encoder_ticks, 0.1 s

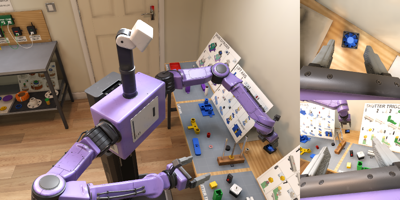R joints 144 66 29 136 45 -12 49, 440 -69 296, 39 89 -24, 92 -37 11, 94. L joints 99 51 61 79 45 85 75, 613 436 87, 21 44 -87, 90 -44 -1, 66. Torso joints 754. Base. Camera 657 -604 1119, -49 59 -64, 80 60 -5
3689,2803,2373,3599,2563,1911,2602,94,3171,2623,2737,2950,2559,3016,2904,66,754,0,0,2048

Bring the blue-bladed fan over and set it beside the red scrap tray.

3690,2803,2372,3599,2563,1911,2602,94,3124,2604,2745,2894,2570,2964,2911,66,754,0,0,2048
